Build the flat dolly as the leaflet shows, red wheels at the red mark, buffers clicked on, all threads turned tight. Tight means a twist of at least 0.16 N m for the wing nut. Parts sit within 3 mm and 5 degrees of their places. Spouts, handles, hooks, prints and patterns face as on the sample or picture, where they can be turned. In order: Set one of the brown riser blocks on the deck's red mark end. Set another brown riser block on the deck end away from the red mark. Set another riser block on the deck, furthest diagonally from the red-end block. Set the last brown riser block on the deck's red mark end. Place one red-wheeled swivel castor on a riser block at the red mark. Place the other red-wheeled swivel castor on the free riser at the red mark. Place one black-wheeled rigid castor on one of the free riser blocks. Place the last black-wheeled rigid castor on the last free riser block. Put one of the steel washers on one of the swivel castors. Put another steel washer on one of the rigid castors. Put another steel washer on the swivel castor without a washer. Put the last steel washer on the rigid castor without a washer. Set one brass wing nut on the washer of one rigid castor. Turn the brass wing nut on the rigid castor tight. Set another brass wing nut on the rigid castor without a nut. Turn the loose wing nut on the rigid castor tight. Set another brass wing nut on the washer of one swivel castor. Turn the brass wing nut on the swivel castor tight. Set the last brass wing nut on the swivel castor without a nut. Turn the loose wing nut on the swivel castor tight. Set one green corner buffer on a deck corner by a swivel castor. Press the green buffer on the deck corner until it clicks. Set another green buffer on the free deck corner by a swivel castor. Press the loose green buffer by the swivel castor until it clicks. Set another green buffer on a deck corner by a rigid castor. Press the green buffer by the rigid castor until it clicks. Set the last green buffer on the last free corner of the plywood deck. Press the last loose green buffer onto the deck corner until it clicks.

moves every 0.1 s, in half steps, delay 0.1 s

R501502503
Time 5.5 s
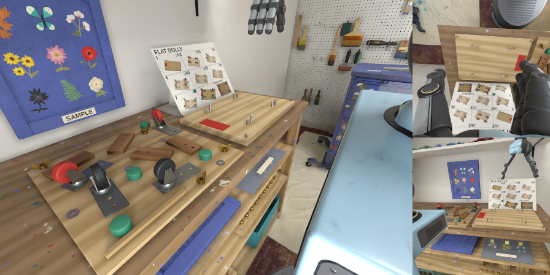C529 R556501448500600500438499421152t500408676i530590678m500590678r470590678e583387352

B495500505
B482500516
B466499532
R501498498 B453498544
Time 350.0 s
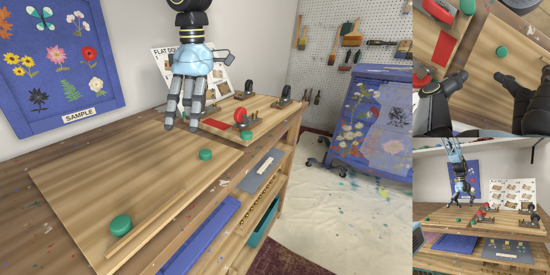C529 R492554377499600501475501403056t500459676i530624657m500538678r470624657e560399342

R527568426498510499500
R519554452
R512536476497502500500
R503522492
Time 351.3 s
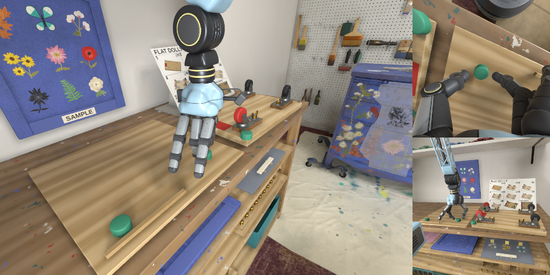C529 R497572363500600500468500405048t500463676i530624657m500534678r470624657e552403342

R500520503t500505500m500495500
Rt500505500m500495500
Rt500505500m500495500
Rt500505500m500495500
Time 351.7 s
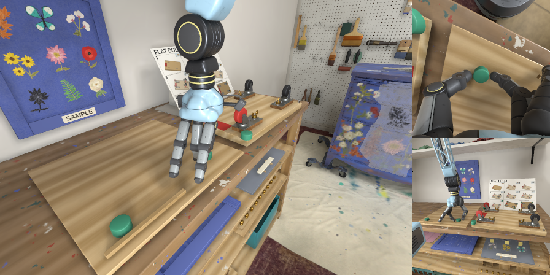C529 R497574363500600500468500405037t500468676i530624657m500529678r470624657e550405343

Rt500505500m500495500
Rt500500501m500499500
Rt500503499i500498502m500493498r500498502
Rt500508497i500495505m500486495r500493506
Rt500511496i500493506m500482494
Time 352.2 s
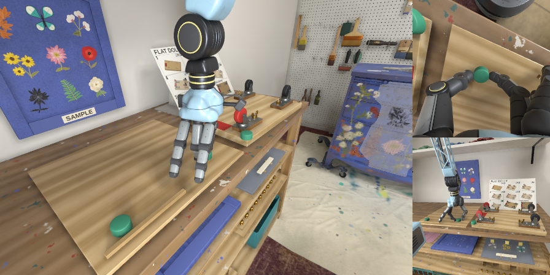C529 R497574363500600500468500405032t500471676i530624658m500526678r470624658e550405343

Ri500492506r500492506
Rt500511497i500492506m500483495r500492506
Ri500492506r500492506
Ri500492505r500492505
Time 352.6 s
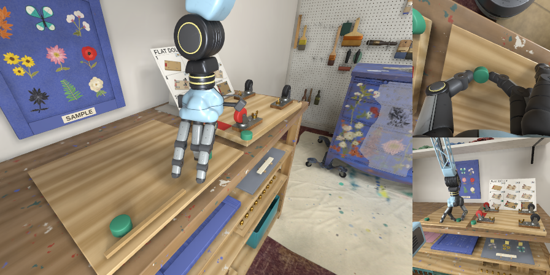C529 R497574363500600500468500405030t500472675i530615665m500525677r470614665e550405343

Ri500492505r500492505
R500496503i500492505r500492505
R503490502i500492505r500492505
R508488503i500492505r500492505
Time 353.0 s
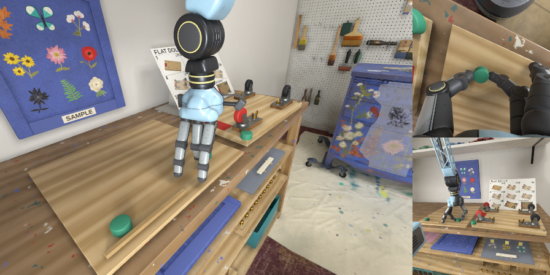C529 R497574363500600500468500405030t500471675i530605671m500525678r470605671e550405343

R519490504
R547480506
R579466509
R612458515500502500500
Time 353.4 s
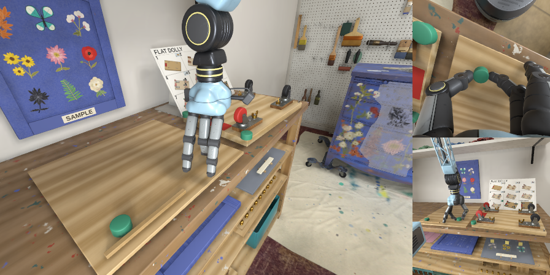C529 R503569363500600500468500405030t500471675i530599675m500525678r470598675e555402342

R633462520
R640476527
R638488533498502499500e551462448
R631498540
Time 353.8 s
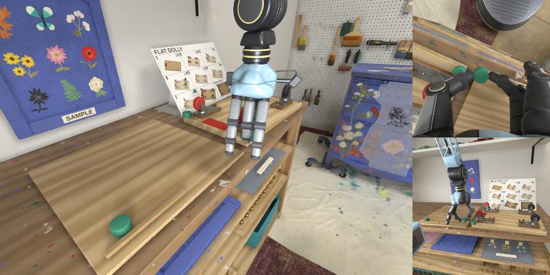C529 R530562367499600500467500406030t500472675i530598675m500525678r470598676e573393338

R623500544500502497500
R620502552500502497500
R615502559
R608502568500502497500
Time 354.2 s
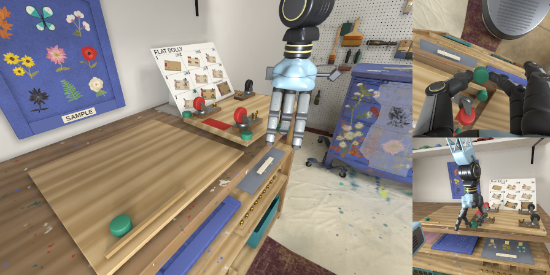C529 R559562378499600500466500406030t500471675i530598675m500525678r470598676e590391341

R603502577
R592504584501502498500
R583502590501504498500
R573502598
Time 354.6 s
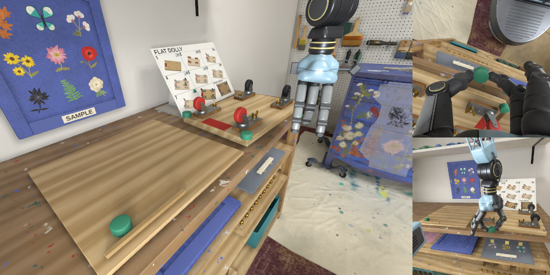C529 R576562392499600500465500406030t500471675i530598675m500525678r470598676e599393346

R566502605
R559502612501502498500
R550502620e497504508
R538502627501502498500
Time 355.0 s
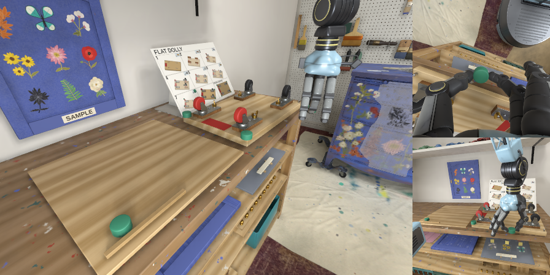C529 R589562414499600500463499407030t500471675i530598675m500525678r470598676e608400355

R531502634
R521502637503502500500
R514502637503502500500
R504502623
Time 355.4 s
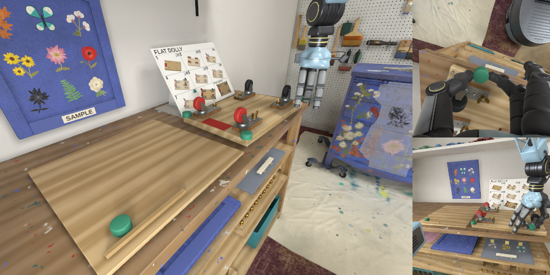C529 R595562441499600500462499407030t500471675i530598675m500525678r470598676e611410368

R500502598
R496502565
R496502537503502500500
R499502516
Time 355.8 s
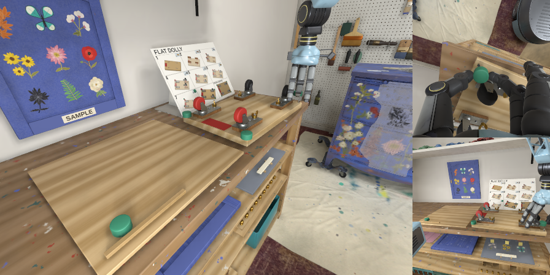C529 R595562458500600500462500408030t500471675i530598675m500525678r470598676e612420378

hold
hold
R502504504
R503508502
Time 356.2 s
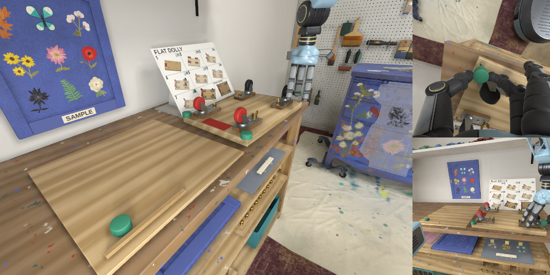C529 R595562459500600501461501408030t500471675i530598675m500525678r470598676e611421379

R505512503
R506514502
R506512502
R506512502
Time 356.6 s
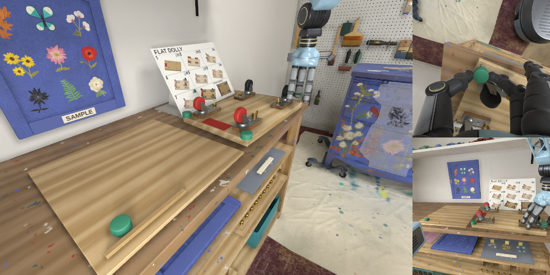C529 R596564459500600501461501408030t500471675i530598675m500525678r470598676e612421379

R504512501
R504512501
R506512502
R505512503501500498500
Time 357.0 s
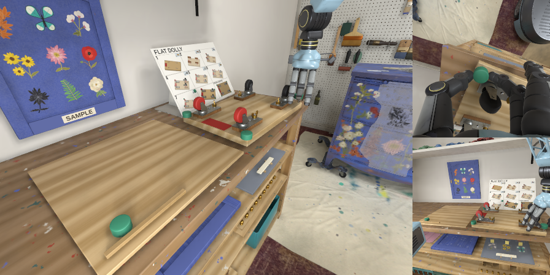C529 R597566458500600501461501408030t500471675i530598675m500525678r470598676e612422380

R505512503
R500510503
R502508504
R499508504
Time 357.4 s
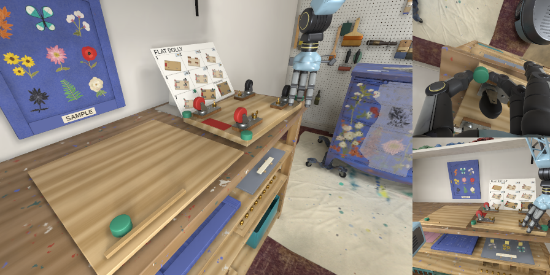C529 R598567458500600501461501408030t500471675i530598675m500525678r470598676e612422380

R499510504
R499512504
R499514504
R499514504
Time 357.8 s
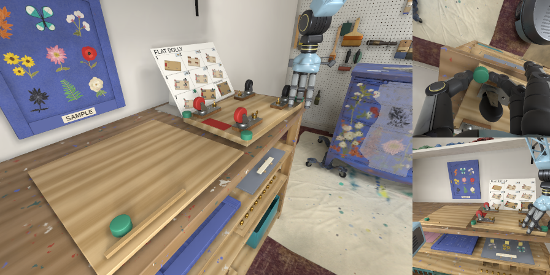C529 R598569458500600501461501408030t500472675i530598675m500525678r470598676e612423381

R499512504
R499510504
hold
hold
R502504501
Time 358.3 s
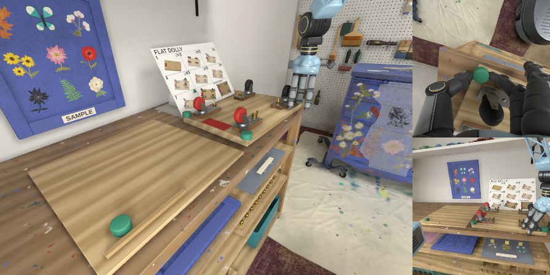C529 R598570458500600501461501408030t500472675i530598675m500525678r470598676e612424382

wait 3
Rt500510497m500485495r500501499
Rt500505499m500493498
Rt500499500m500500501r500500501
Rm500501500r500500501
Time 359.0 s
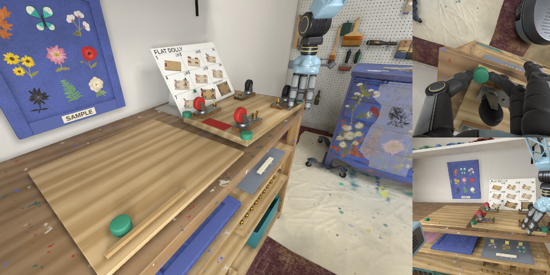C529 R598570458500600501461501408030t500471676i530598675m500525678r470599675e613424382

Rt500499500r500499501
Rm500501500
R501504506t500498500m500502500r500499500
Rt500494500i500505497m500508500r500507495
